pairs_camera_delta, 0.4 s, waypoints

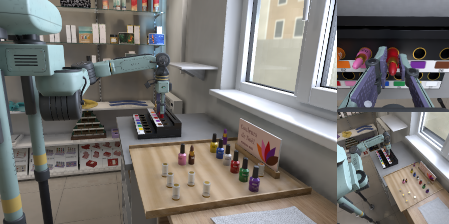R -34 -11 1233, -2 97 25, 21 25 -94, 19. Base. Camera 402, 2 -97 -25

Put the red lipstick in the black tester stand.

position x=+0 y=+10 z=+2 rotation rx=-0.1 ry=+0.0 rz=+0.0 grip=-5 | base forward=+0 left=+0 turn_left=+0.0
